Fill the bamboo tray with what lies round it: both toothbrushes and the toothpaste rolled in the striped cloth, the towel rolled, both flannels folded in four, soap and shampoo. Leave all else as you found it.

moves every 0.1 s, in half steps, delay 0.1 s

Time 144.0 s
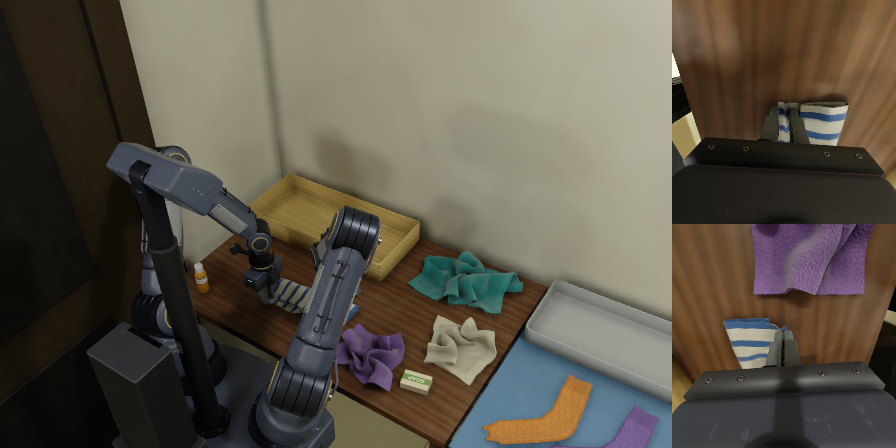C539 R481838572500600500443500418002e498722522 L435842598500600499556500583012e390721587

L498504497500500500497
hold
L498502497500500500497
hold
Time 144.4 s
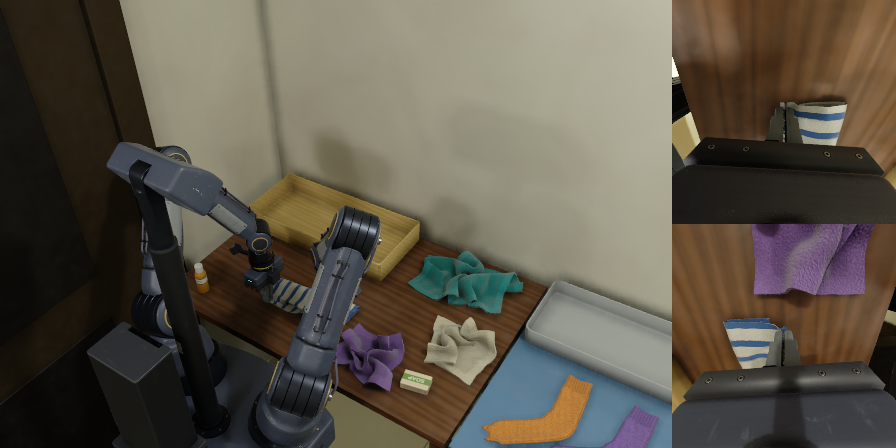C539 R481838572500600500443500418002e498722522 L435842598500600500557500582002e390721587

L498504497
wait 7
R500496500 L499498498
R501490502 L500492500
R503484505 L504482502
R505480507 L506472505
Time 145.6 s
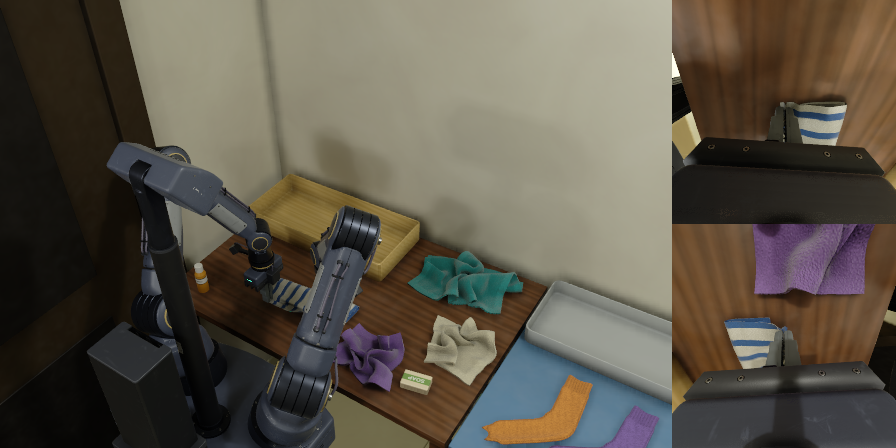C539 R481837572500600500443500418002e498721521 L435842598500600500557500582002e390720587

R507474510 L507464510
R508472512 L507462510
R508472512 L508462512
R509472513 L509464513
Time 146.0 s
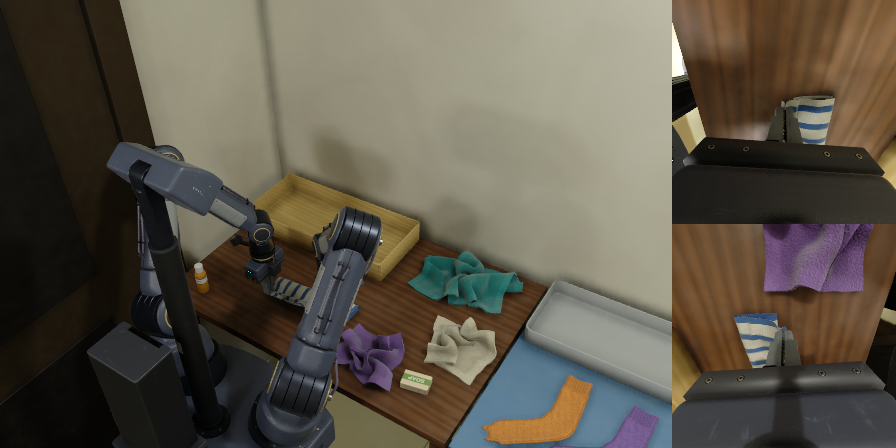C539 R482832574500600500443500418002e499720519 L437835600500600500556500583002e386718584

R509474513 L511466512
R509478513 L511472512
R512482514 L512476514
R513484515 L511480516
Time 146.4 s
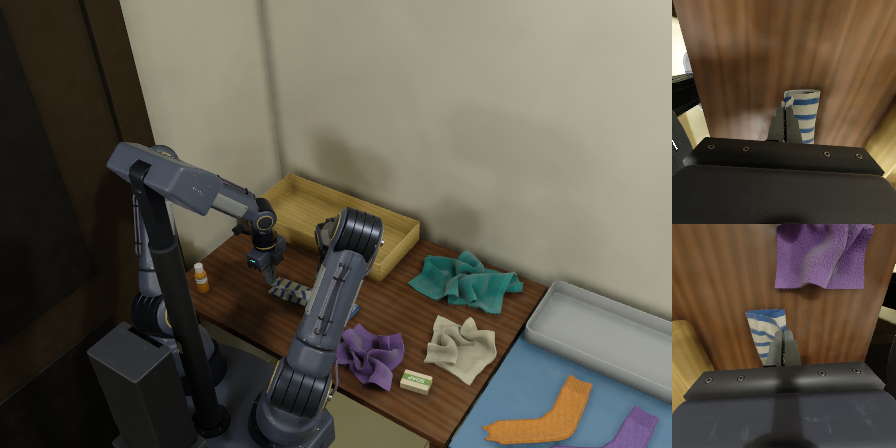C539 R484827578500600500443500418002e499720518 L439829603500600500556500583002e384717582

R515486519 L514482520
R515486521 L516484523
R516486523 L519484524
R515486521 L519484524
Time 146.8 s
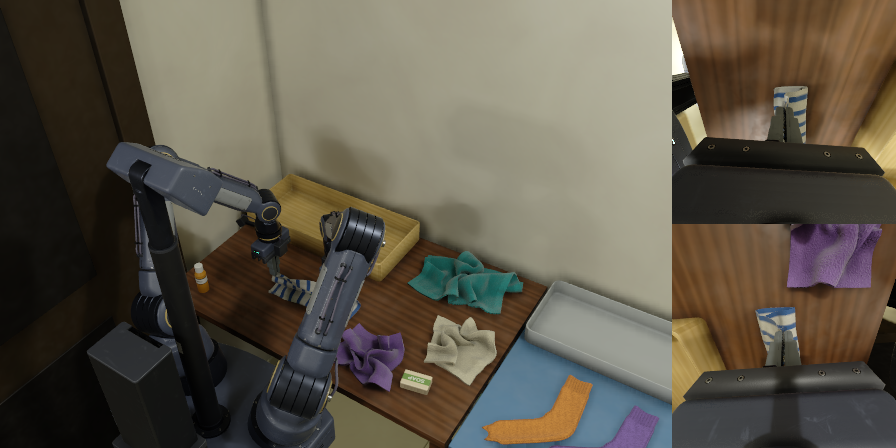C539 R487824582500600500443500418002e500721519 L442825607500600499557500582002e385718583

R516486520 L516486523
R515488519 L516488523
R514490520 L515488521
R511492516 L514490517
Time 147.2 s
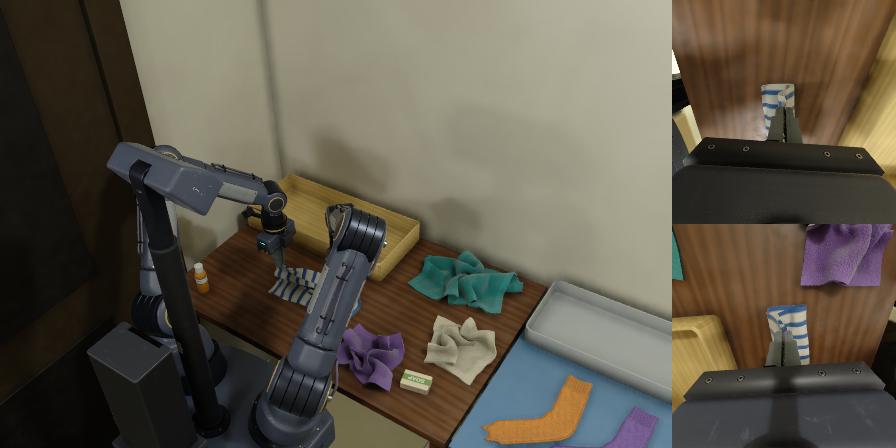C539 R491821587500600500443500418002e501722520 L445822613500600499557500582002e387719585

R508492512 L510492510
R506494505 L506496505
L501498502
L500498500
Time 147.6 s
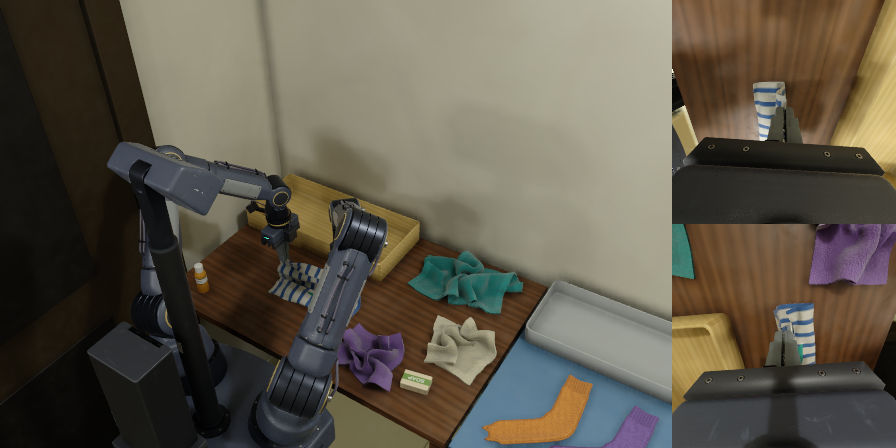C539 R493820590500600500443500418002e502723521 L448821616500600500556500583002e388720586

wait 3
R499498498
R498496497 L498496497
R497494495 L498494497
R497494495 L497490495
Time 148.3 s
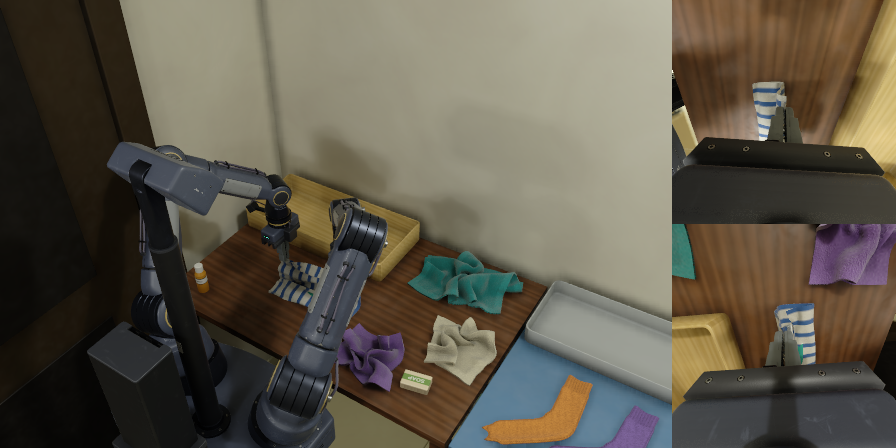C539 R493820589500600500443500418002e502723521 L447820616500600500556500583002e388720586

R495492493 L498488494
R496490491 L498488494
R496488491 L495486493
R495488489 L495484493
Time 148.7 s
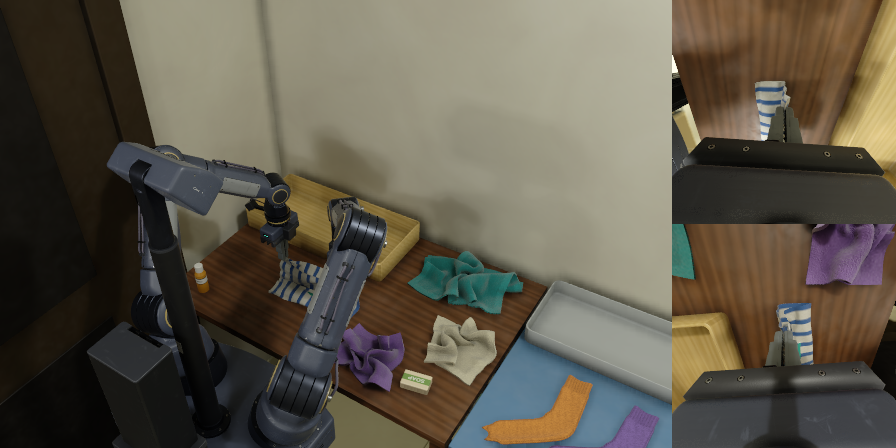C539 R492818588500600500443500418002e501722520 L447818615500600500556500583002e387719585

R493488490 L495482493
R493486490 L494484492
R493486490 L494484492
R495486489 L495484493
